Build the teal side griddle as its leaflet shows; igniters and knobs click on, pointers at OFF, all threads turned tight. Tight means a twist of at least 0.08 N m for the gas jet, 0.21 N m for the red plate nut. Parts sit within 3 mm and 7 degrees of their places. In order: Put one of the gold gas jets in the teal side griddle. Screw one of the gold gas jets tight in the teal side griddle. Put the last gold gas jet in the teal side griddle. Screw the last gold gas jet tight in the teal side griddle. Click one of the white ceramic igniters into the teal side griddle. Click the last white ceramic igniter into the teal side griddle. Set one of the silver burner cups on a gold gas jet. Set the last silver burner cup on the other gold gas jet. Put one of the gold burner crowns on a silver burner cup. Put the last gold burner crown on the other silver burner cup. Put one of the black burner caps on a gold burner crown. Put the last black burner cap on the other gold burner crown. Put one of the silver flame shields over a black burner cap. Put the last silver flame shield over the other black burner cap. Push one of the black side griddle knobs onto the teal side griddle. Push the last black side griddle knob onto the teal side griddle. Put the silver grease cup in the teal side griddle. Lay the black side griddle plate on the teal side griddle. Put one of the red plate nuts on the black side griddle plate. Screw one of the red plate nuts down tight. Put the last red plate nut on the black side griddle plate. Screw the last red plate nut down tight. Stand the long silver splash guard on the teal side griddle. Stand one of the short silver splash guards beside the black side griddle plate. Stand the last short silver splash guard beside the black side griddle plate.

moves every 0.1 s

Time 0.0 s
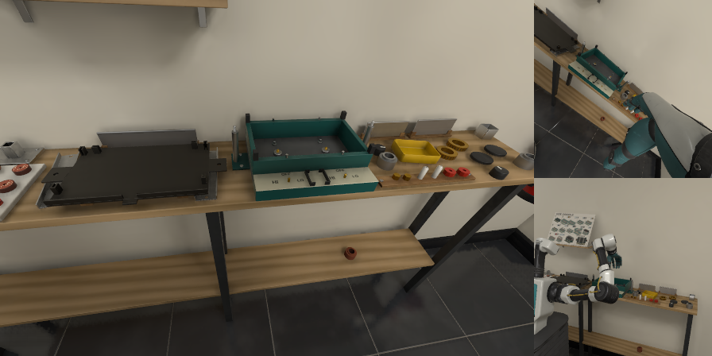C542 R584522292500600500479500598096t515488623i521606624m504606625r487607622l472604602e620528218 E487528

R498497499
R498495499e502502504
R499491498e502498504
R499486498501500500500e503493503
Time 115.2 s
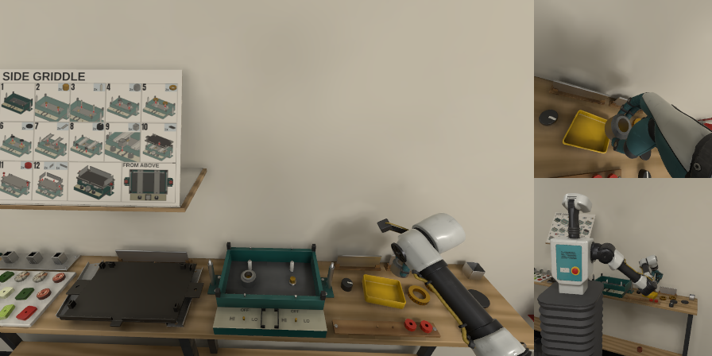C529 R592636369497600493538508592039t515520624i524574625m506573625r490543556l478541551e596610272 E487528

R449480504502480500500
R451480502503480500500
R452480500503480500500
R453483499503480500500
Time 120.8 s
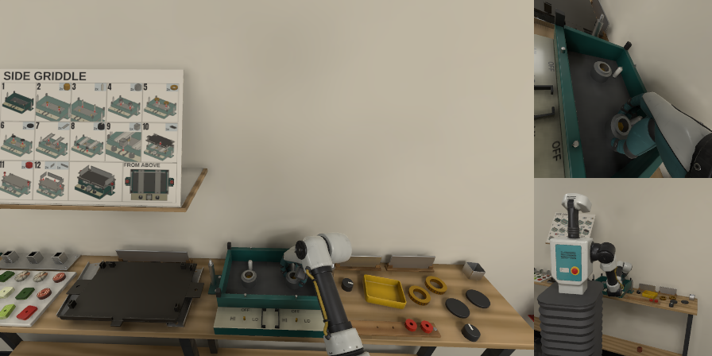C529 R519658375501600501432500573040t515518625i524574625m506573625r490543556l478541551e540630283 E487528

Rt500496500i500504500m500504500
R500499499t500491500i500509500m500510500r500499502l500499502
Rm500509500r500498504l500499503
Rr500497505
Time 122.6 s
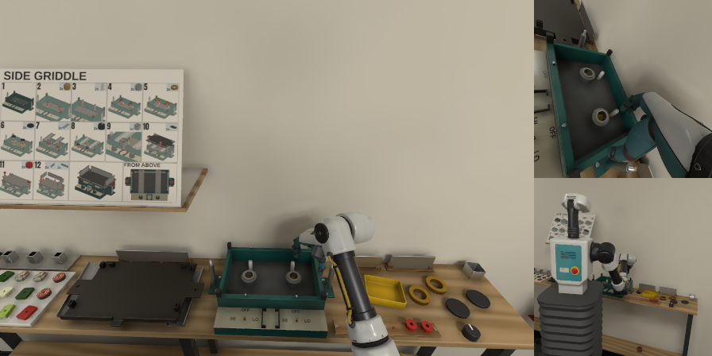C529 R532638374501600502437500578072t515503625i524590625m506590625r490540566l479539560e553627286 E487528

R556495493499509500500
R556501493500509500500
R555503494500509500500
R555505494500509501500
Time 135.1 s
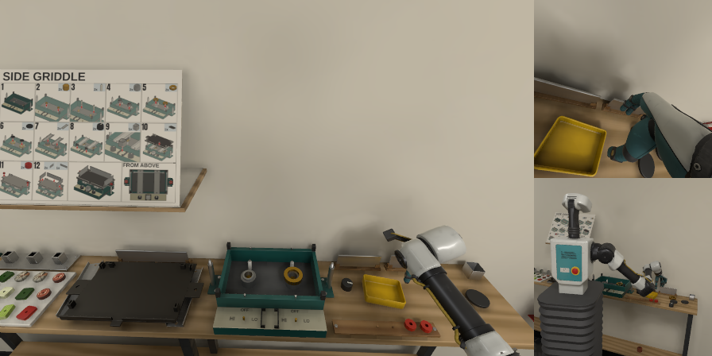C529 R606647375499600499545501590071t515504624i524590625m507590625r490540566l479539559e593613273 E487528

R550508500501520499500
R549510500501519499500
R549512499500519499500
R545515499500518499500
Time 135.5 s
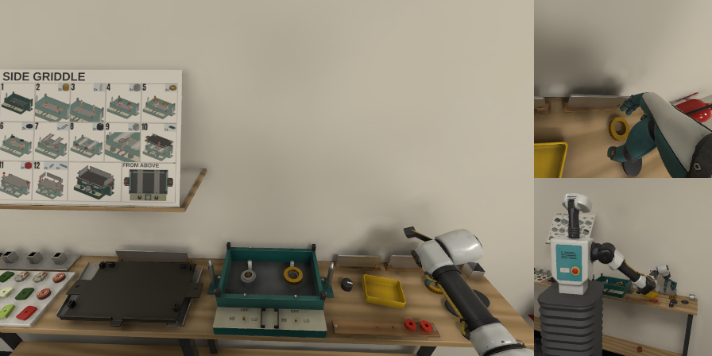C529 R627652375499600500567501575071t515504624i524590625m507590625r490540566l479539559e593610276 E487528

R531520499500513499500
R514523499500507499500
R503517499
hold
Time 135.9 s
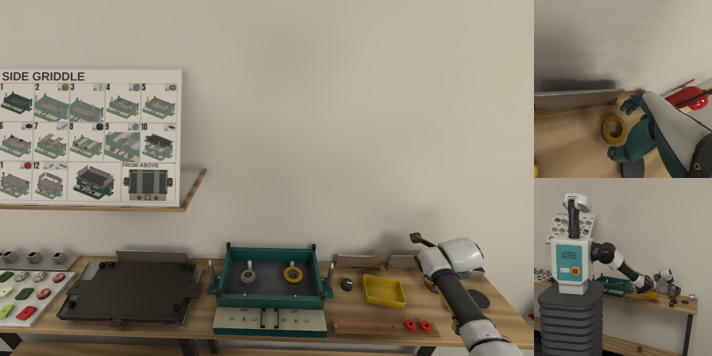C529 R633660375500600500573500568071t515504624i524590625m507590625r490540566l479539559e589611280 E487528

hold
R499498499
hold
hold
R499498499
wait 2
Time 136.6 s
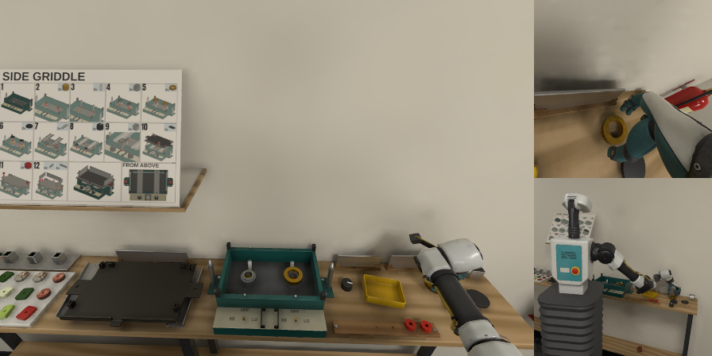C529 R633660375500600500573500568071t515504624i524590625m507590625r490540566l479539559e589611281 E487528

R500503499
R500508500t500506500i500493500m500494500
R499510500t500512500i500487500m500488500
R499509500t500512500i500487500m500488500
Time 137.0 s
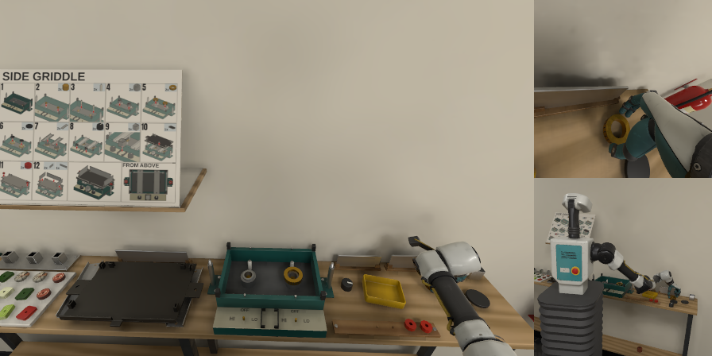C529 R633664375500600500573500568054t515512624i524580625m507582625r490540566l479539559e587612282 E487528

R499505499t500501500i500499500m500497500
Rt500503500i499500500m500501500r500500499
Rt501509499i499497499m500499499r500500497l500500498
Rt501515498i499492499m500494499
Rr500500497l501500497
Rt500514498i500491499m500492499r500500497
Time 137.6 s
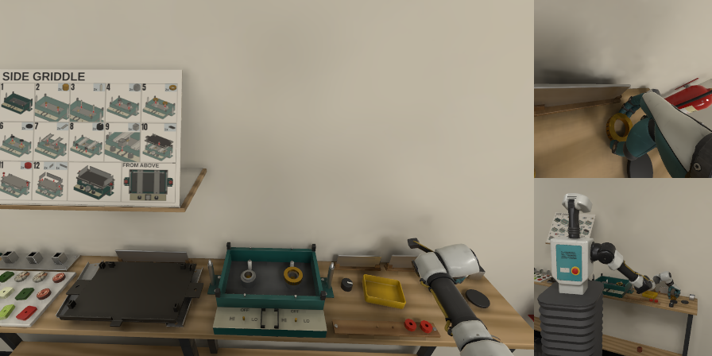C529 R634665375500600500573500568049t515515624i523579625m507579625r490540563l479539557e586612282 E487528

Rr500500497l501501498
Rr500500497l500500498
Rr500500497l500500498
hold
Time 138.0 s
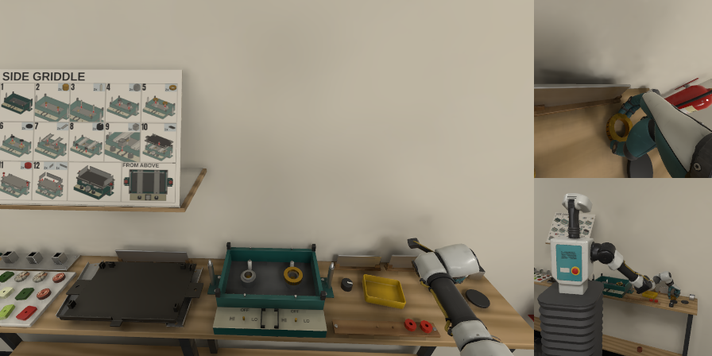C529 R634665375500600500573500568048t515515624i524578625m507579625r490540559l479540554e586612282 E487528

R498495499t501514498r500501498l500501498
R494484499501498500500
R487472498501496500500
R472467497501491500500r499501499l500501499
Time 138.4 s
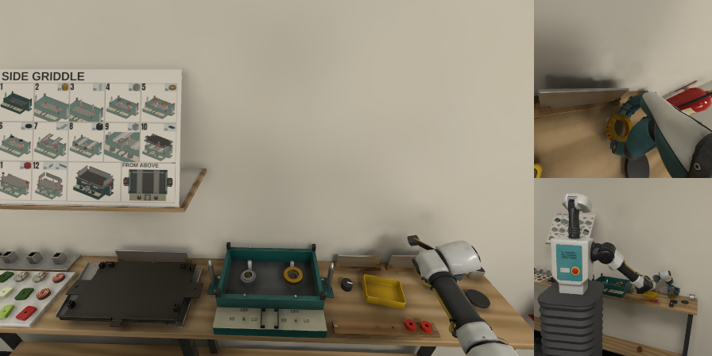C529 R631660375500600501572499570048t515515624i524578625m507579625r491541558l479541552e589612279 E487528

R456470495501486499500
R447473495502483499500
R445475495502483499500t502514498r500501499
R445475496501483500500
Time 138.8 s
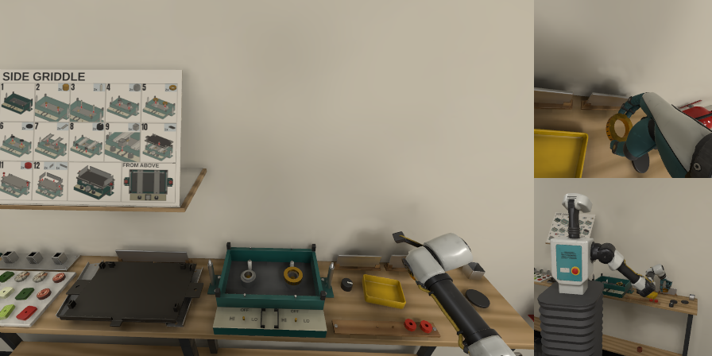C529 R613650374502600503556496583048t515515624i524578625m507579625r490542557l478541552e593613271 E487528

R444476496501482500500
R444476497501482500500
R444478497501481500500
R445479498501480500500
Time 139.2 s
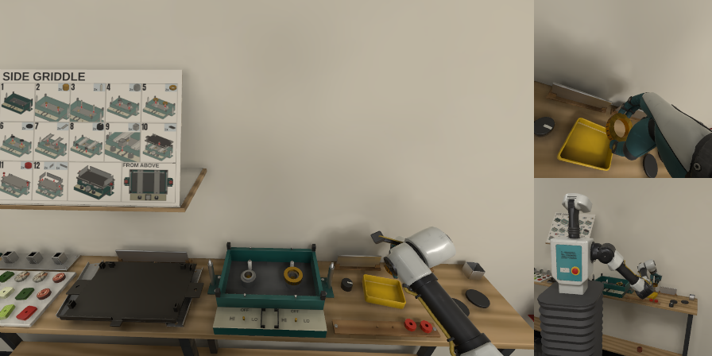C529 R591641373502600505534495594048t516515624i524578625m507579625r490542556l478541551e591616270 E487528

R446481498500480500500
R447483499500480500500
R448486500499480500500
R451489501499480500500
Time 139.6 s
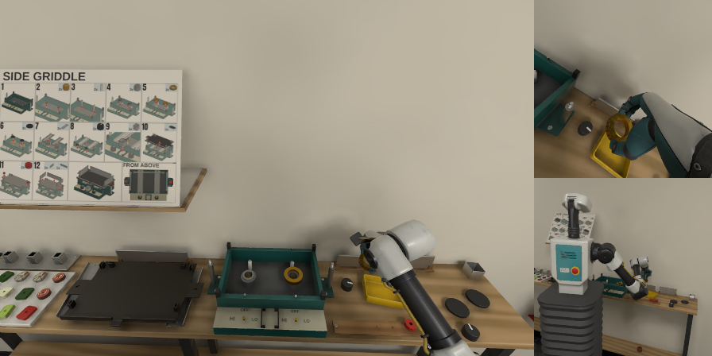C529 R570635373501600505506495600048t516515624i524578625m507579625r490542556l478541551e581622274 E487528

R453492501499480500500
R455494502499480500500
R455496502498480500500
R455498502498480500500
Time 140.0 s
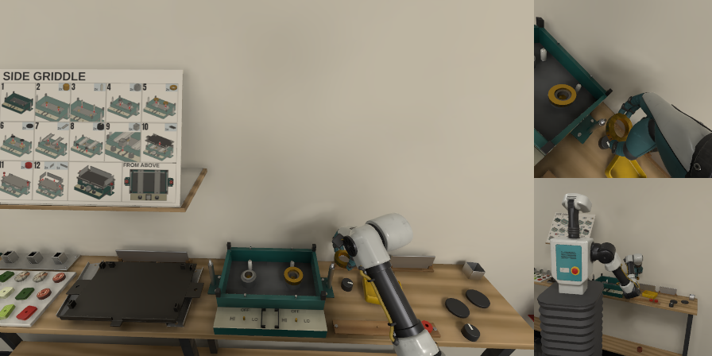C529 R552633374500600503478497598048t516515624i524578625m507579625r490542556l478541551e567626280 E487528

R453499502498480500500
R451500502498480500500
R448501501499481500500
R445503500499481500500
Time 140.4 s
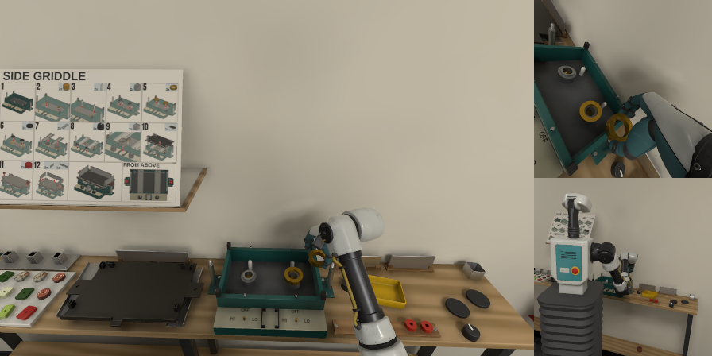C529 R533634375500600501453499588048t516515624i524578625m507579625r490542556l478541551e550627286 E487528

R443504500499481500500t500514498r500501499
R442505500500482500500
R442506500500483500500
R442507499500484500500
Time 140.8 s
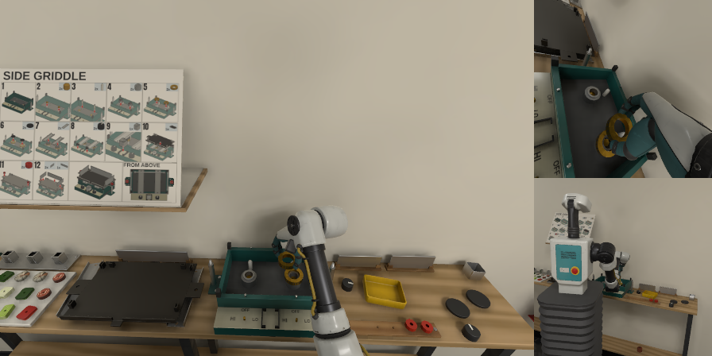C529 R510637375500600500432500573048t515515624i524578625m507579625r490543556l478541551e531625289 E487528

R443508499501484500500
R445512499501485501500
R449515499501486501500
R464521499500490500500
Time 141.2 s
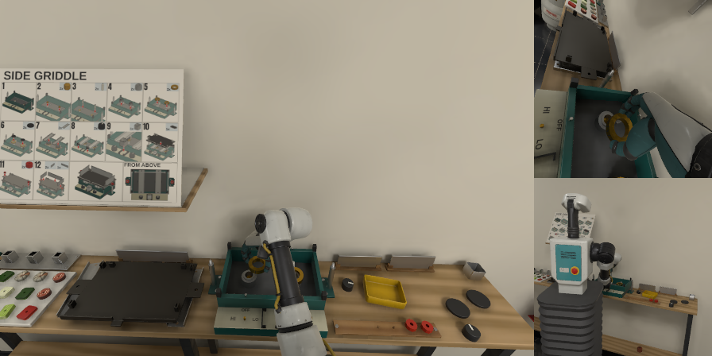C529 R489643375500600500418500557048t515515624i524578625m507579625r490543556l478541551e516621290 E487528

R481522499500495500500
R494516499
R499506499
R500500499
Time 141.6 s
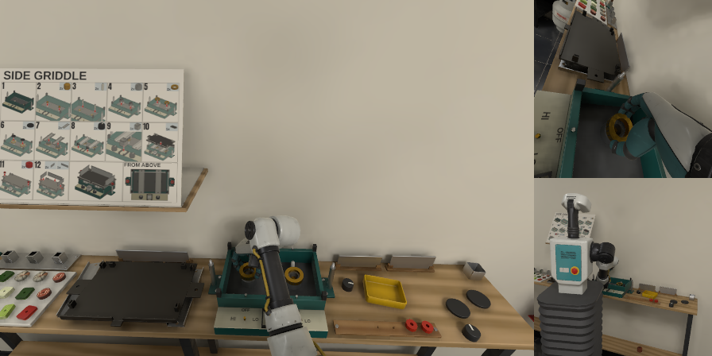C529 R484649376500600500415500553048t515515624i524578625m507579625r490543556l478541551e514620289 E487528

hold
hold
hold
R499499498501499499500
hold
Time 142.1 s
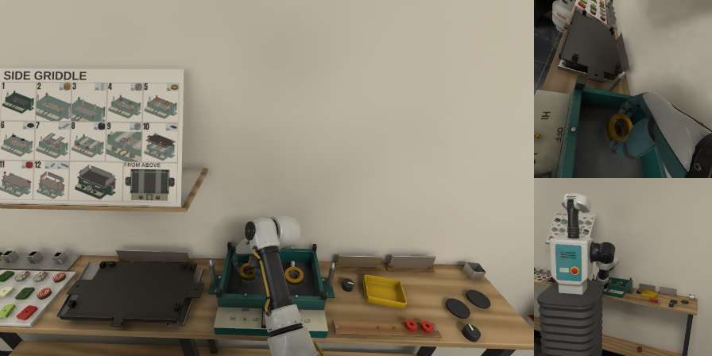C529 R484650376500600500415500553048t515515624i524578625m507579625r490543556l478541551e514621289 E487528

R499501498
R500502499
R500504499
R500504499
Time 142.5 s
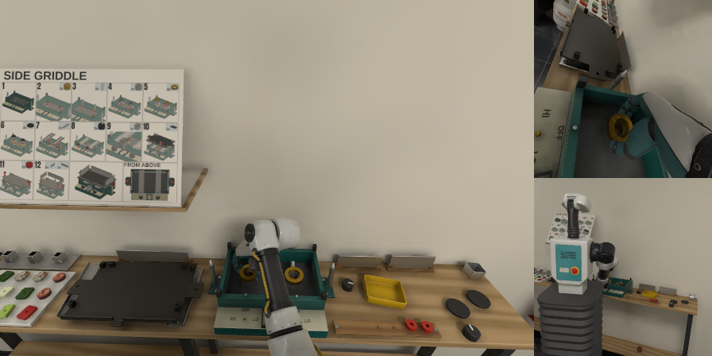C529 R484651376501600501415500553048t515515624i524578625m507579625r490543556l478541551e514621288 E487528

R499504498
R499504499
R499503499
R499502499500500499500
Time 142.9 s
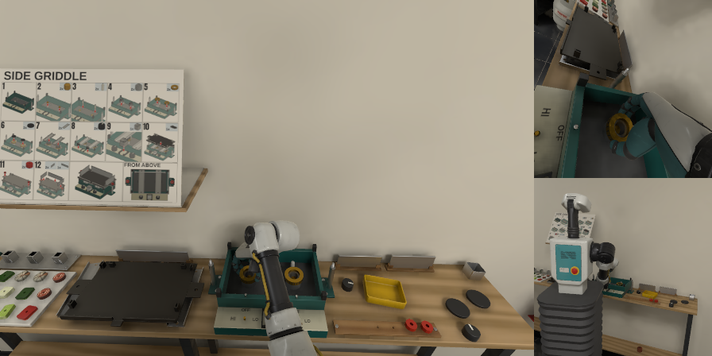C529 R484653376500600501415500553048t515515624i524578625m507579625r490543556l478541551e514621288 E487528

R500498499500500500500
R500498499500500500500
hold
hold
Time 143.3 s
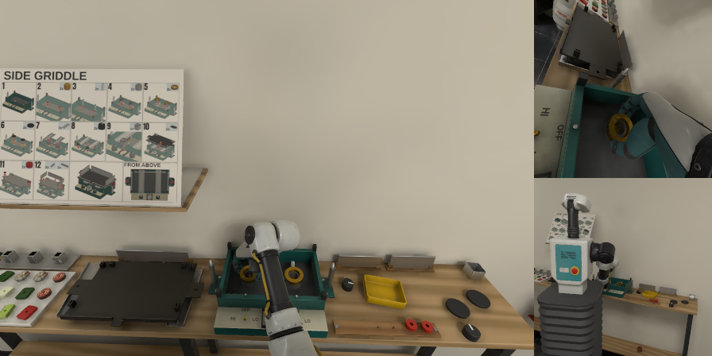C529 R484653376501600501415500553048t515515624i524578625m507579625r490543556l478541551e514621288 E487528

R499498498i498492499
hold
R499499498t501510499i499495500m500495499
Rt500502500i500499500m500499500
Rt500498500i501501500m500502500
Rt500497500i501503500m500504500
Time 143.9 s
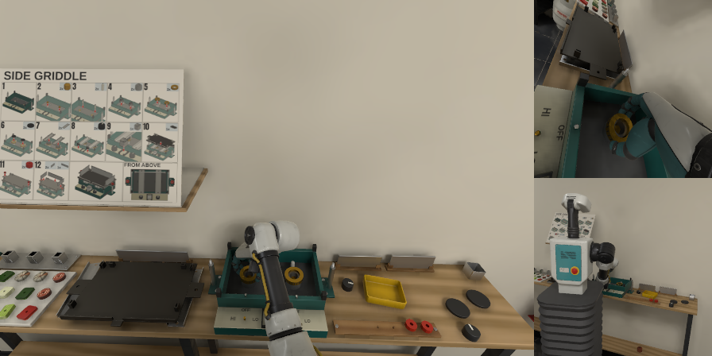C529 R484653376501600501415500553051t515513624i524579625m506580625r490543556l478541551e514621288 E487528

Rt500494500i500507500m500507500r500499501l500500501
Rt500491500i500509500m500508500r500498504
Rt500494500i499507500l501498505
Rr500499506l500499503
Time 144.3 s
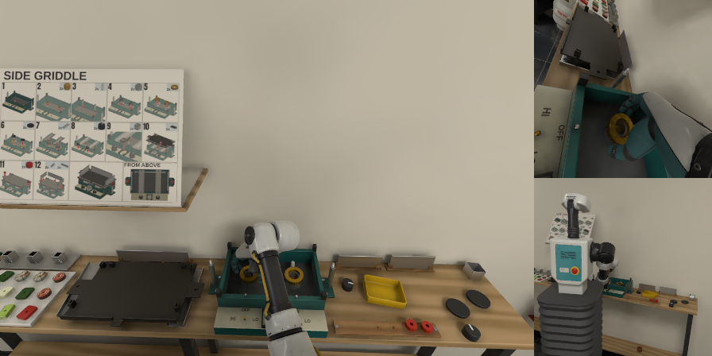C529 R484653375501600501415500553068t515505624i524588625m507588625r490541559l478541553e514621288 E487528

Rr500499505l501498504
Rr500499504l501498503
Rr500500502l501499503
Rr500500502
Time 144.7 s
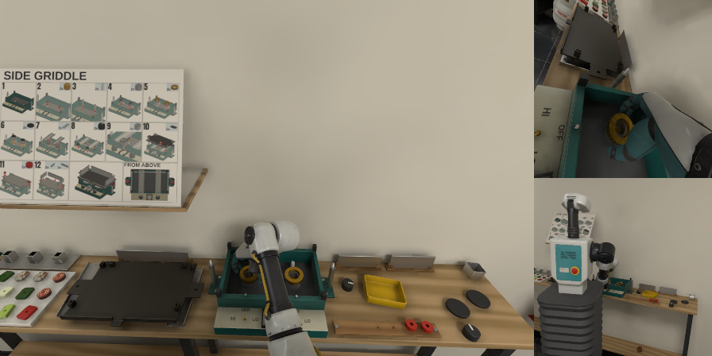C529 R484653375501600501415500553069t515505624i524589625m507589625r490540565l479539559e514621288 E487528

hold
Rl500501501
hold
Rt500498500i500501500m500502500l500500501
R501488499
R503474499500501499500t500499500i500501500
R515465498500505499500
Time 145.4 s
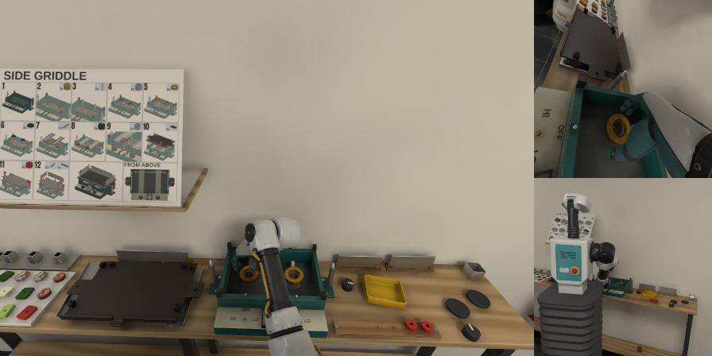C529 R485649375501600501415500553072t515503624i524590625m507590625r490540566l479539560e514621289 E487528

R530465496500509500500
R545476495500513500500
R553487495500516500500
R556497495499517500500
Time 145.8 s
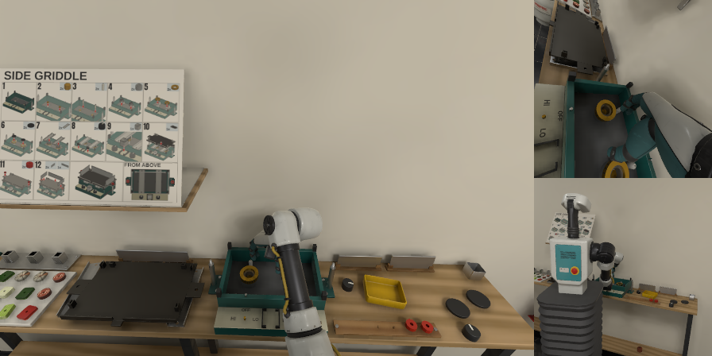C529 R500639374501600501425500566072t515503624i524590625m507591625r490540566l479539560e523624288 E487528

R557498495500518500500
R556499495500518500500
R557498495500518500500
R556499495500517500500
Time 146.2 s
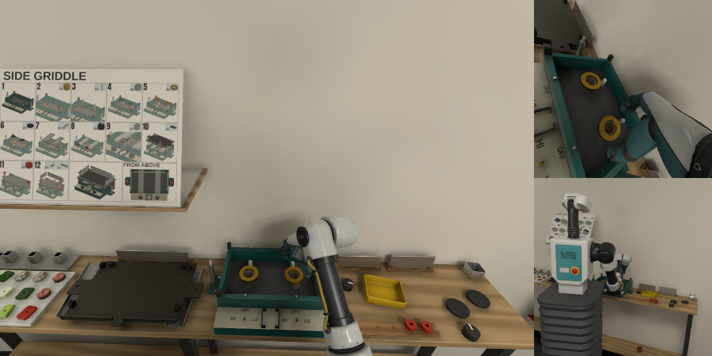C529 R523639372501600501444500583072t515503624i524590625m507591625r490540566l479539560e541629284 E487528

R556499495500517500500
R556500495500517500500
R557500495500517500500
R557501495500517499500
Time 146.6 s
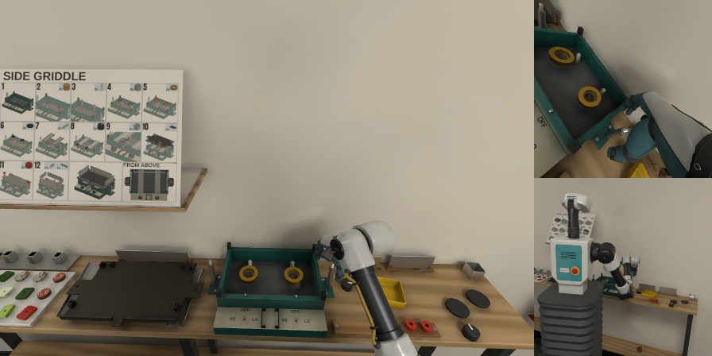C529 R546640371500600500465500594072t515503624i524590625m507591625r490540566l479539560e564628278 E487528

R557502495500518499500
R556503495500518500500
R556503494500517500500
R556504495500517500500
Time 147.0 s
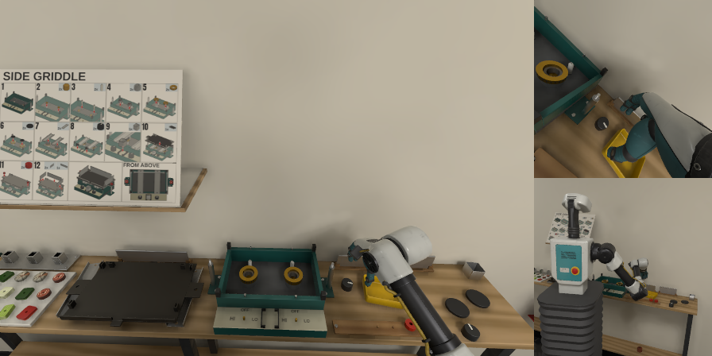C529 R569641369500600500489500599072t515503624i524590625m507591625r490540566l479539560e585620271 E487528

R557505495500517500500
R556505495500517500500
R555506495500517499500
R556507495501518499500
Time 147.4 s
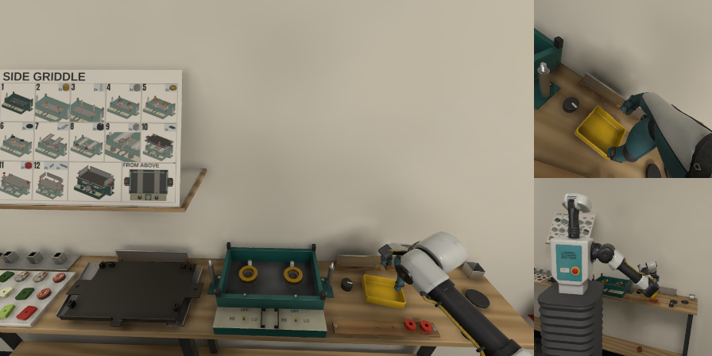C529 R592644367500600500513500599072t515503624i524590625m507591625r490540566l479539560e602607264 E487528

R556508495501518500500
R555508496500517500500
R556509496500517500500
R556509495500517499500
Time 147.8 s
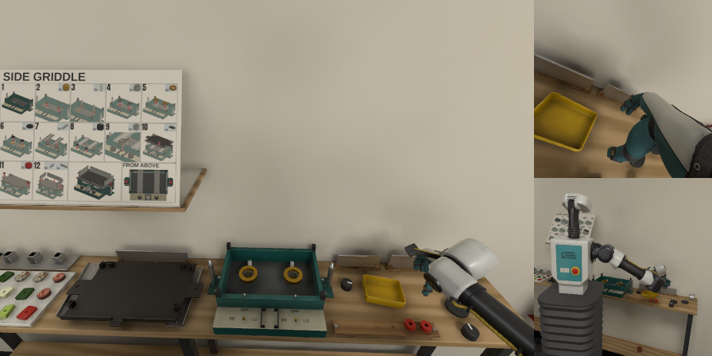C529 R614648366500600500536500593072t515503624i524590625m507591625r490540566l479539560e609598261 E487528

R555509495500517499500
R554509495500517500500
R554510495500517500500
R554510495500517499500
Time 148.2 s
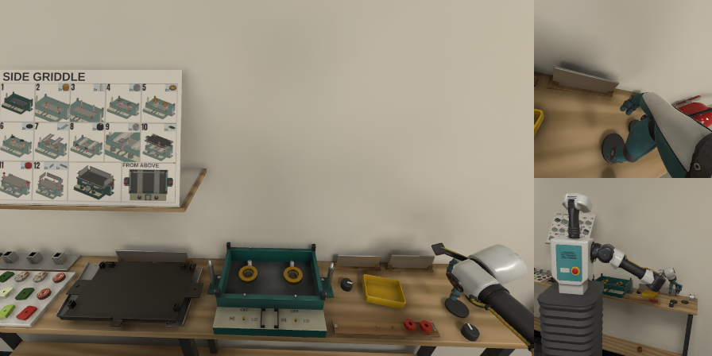C529 R637653364499600500557500582072t515503624i524590625m507591625r490540566l479539560e608598264 E487528

R554510496500517499500
R544512496500514499500
R529514497500510499500
R514511498500505499500
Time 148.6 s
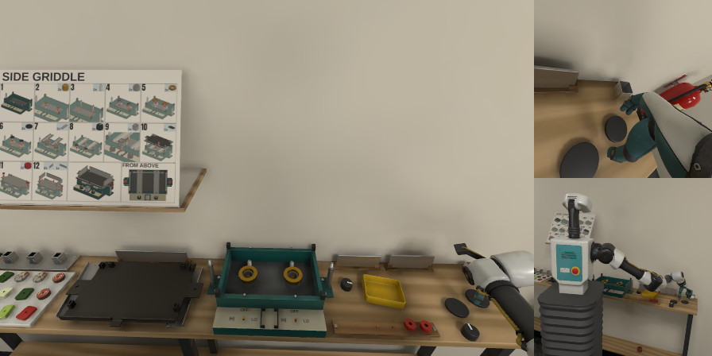C529 R656658363499600500572500569072t515503624i524590625m507591625r490540566l479539560e602602272 E487528

R504505499
hold
hold
hold
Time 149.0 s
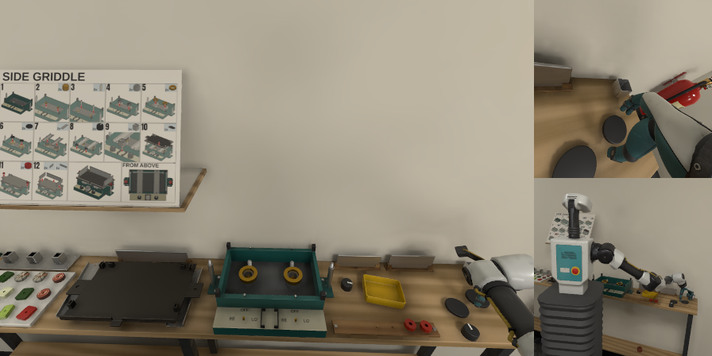C529 R657660363500600500573500568072t515503624i524590625m507591625r490540566l479539560e600603274 E487528

hold
R499498499
R499499499
R500504499
R500509500t500509500i500491500m500492500
R499510500t500512500i500487500m500488500
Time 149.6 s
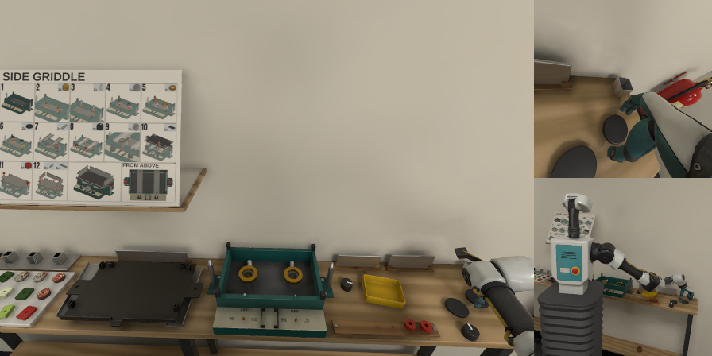C529 R658662363500600500573500568068t515505624i524588625m507589625r490540566l479539560e599604276 E487528

R498508499t500512500i500488500m500488500
R498503499t500501500i500499500m499500500
Rt501505500i500499500m500501500r500500499l500500499
Rt501511499i499497500m500498499r500500497l501500497
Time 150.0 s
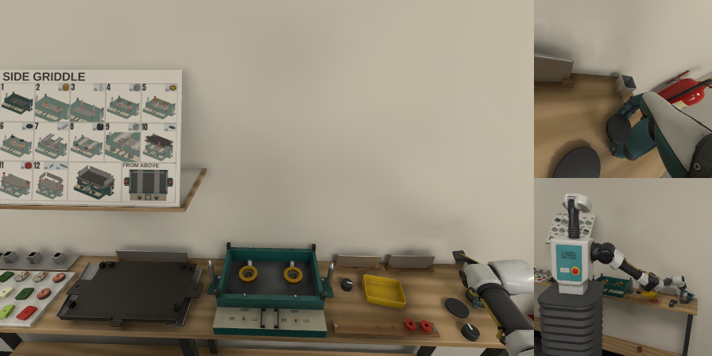C529 R658665363500600500573500568054t515512625i524581625m506582625r490540566l479539560e597605277 E487528

Rt501513499i499494500m500495499
Rr500500497l501500497
Rt501514498i499490499m500492499r500500497l501500497
Rr500500497
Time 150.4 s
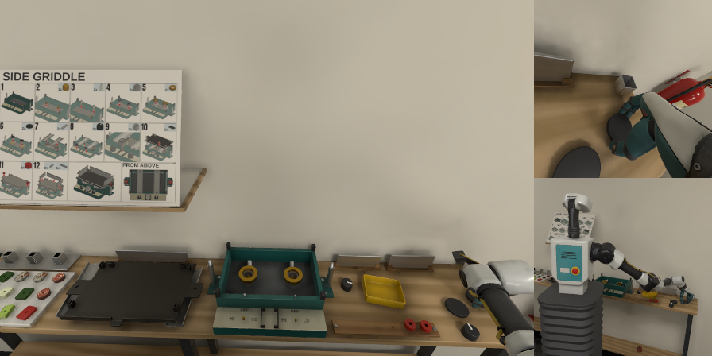C529 R658665363500600500573500568052t515514624i523580626m506581625r490540562l479539556e597605277 E487528

Rr500500497l500500498
Rr500500497l500500498
R492492499
R481482499t501515498m500494499r499501498l500501498
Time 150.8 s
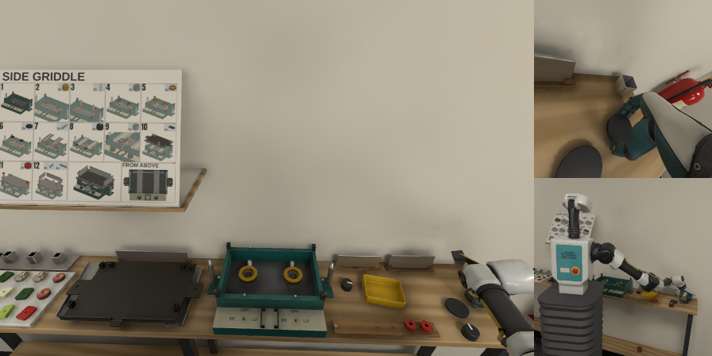C529 R656664363500600500573500568051t515513624i523579625m506580625r491540558l479539553e598605276 E487528

R466474499501501500500
R454470499501501499500
R447469499r500502499l500501499
R446469500
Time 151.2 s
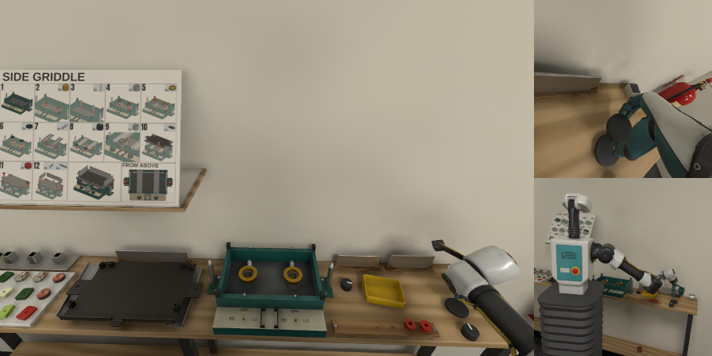C529 R638653363501600501574498567051t515513624i523579625m506580625r490541557l479541551e604603266 E487528

R446470501500501500500
R446471501500502500500
R445472502501502500500
R445472503501503500500
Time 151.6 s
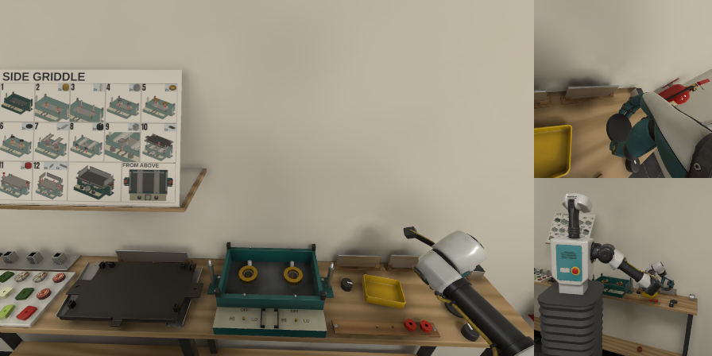C529 R617643364502600502575497566051t515513624i523579625m506580625r490542556l478541551e603605265 E487528

R444474504500504500500
R443475505500506500500
R443479507500508500500
R442481509500510501500
